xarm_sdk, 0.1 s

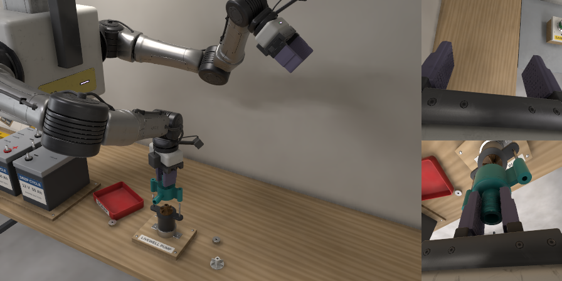R 405 13 220, 0 0 -100, 92 -40 0, 24. L 699 129 593, 82 0 -57, 0 -100 0, 94. Base. Camera 865 -691 808, -37 80 -48, 89 44 5
right.set_servo_cartesian([405.0, 13.4, 219.8, -179.9, 0.1, 66.5])
right.set_gripper_position(215)
left.set_servo_cartesian([699.0, 129.2, 593.0, 179.8, -55.1, 0.1])
left.set_gripper_position(850)
base.move(0.0, 0.0, 0.0)

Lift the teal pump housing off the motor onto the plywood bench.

right.set_servo_cartesian([402.0, 36.2, 232.7, -180.0, 0.1, 66.0])
right.set_gripper_position(0)
left.set_servo_cartesian([699.0, 129.4, 593.1, 179.9, -55.1, 0.1])
base.move(-0.1, 0.0, 0.0)
